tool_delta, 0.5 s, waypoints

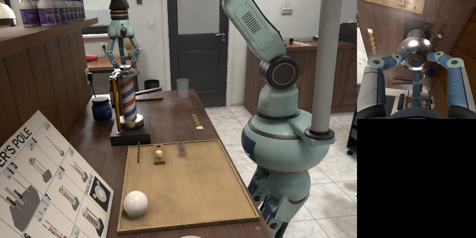R -206 193 1021, 0 100 -1, -98 0 22, 51, tips 0 -34 146, 29 17 146, -29 17 146. Base. Camera 494, -1 39 92, 100 3 0

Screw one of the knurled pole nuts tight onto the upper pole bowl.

R500500497500500500499t500500500i500500500m500500500 B500500500
